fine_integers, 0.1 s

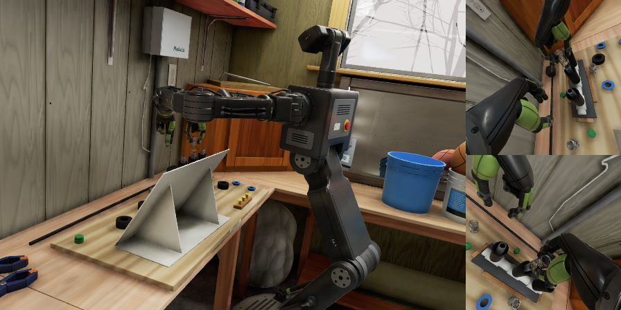R 510 155 244, 0 -1 -100, 92 39 0, 21, tips 15 28 124, 24 63 126, 6 64 125, -10 41 60, -21 40 54. L 504 314 251, 0 0 -100, -69 72 0, 35, tips 15 -22 124, 23 -71 125, 7 -72 125, -9 -40 66, -22 -39 60. Base. Camera -572 1315 584, 58 -78 -24, -78 -62 12
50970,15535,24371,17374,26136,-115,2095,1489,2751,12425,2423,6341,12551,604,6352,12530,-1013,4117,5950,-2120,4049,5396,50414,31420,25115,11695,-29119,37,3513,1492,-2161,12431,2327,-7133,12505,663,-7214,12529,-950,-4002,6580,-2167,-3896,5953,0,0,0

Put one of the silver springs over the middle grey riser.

50933,15565,23755,17371,26130,-119,597,1510,3405,12271,2372,6053,12478,600,6070,12434,-1037,4145,5956,-2066,4048,5390,50420,31430,25100,11693,-29116,41,3522,1501,-2140,12432,2324,-7140,12503,660,-7221,12526,-952,-4045,6547,-2144,-3922,5877,1,1,-1
